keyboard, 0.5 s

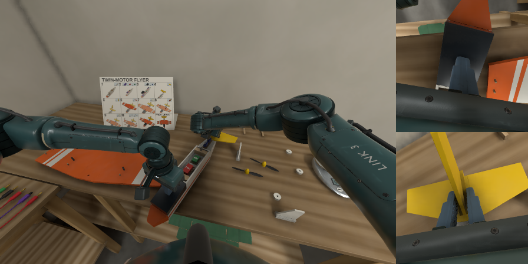R 81 417 536, 37 68 63, 86 1 -51, 16. L -96 419 231, 1 100 0, -86 1 50, 0. Base. Head 0 38. Camera 494, 0 61 79, 100 0 0

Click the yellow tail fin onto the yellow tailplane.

R> d1 r2 w1 x1
